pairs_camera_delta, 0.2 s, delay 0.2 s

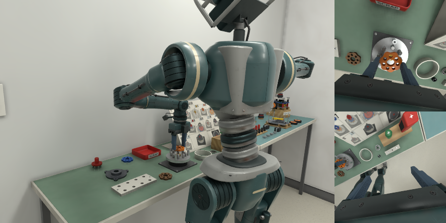R 373 -74 1297, -2 98 20, 87 -8 49, 110. L 58 171 1202, -3 98 20, 72 -12 69, 58. Base. Camera 503, 2 -98 -20

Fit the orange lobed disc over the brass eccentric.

R: position x=+0 y=+0 z=+0 | L: position x=-1 y=+5 z=+1 rotation rx=+0.1 ry=-0.3 rz=+0.0 grip=-10 | base forward=+0 left=+0 turn_left=+0.0
